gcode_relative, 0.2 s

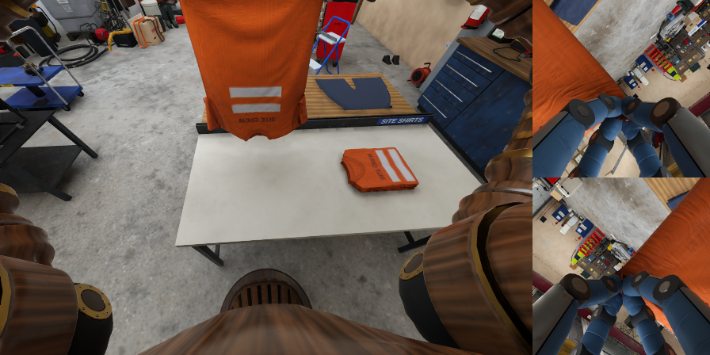R 881 -250 747, 91 0 -42, 0 100 0, 3, tips 0 -10 179, 11 3 179, 1 12 180, -10 2 180. L 882 194 747, 90 0 -43, 0 100 0, 2, tips 0 11 180, 9 1 180, -2 -11 178, -12 -4 181. Base. Head -5 55. Camera 112 -7 846, 57 -5 -82, -9 -100 0

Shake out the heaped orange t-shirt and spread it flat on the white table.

T1 G91 G1 X0.0 Y-0.2 Z0.3 A0.0 B0.0 C0.0 S0.0
T2 G91 G1 X-0.1 Y0.3 Z0.6 A0.0 B0.0 C0.0 S0.1
M100 (base) 0.4 0.0 0.0
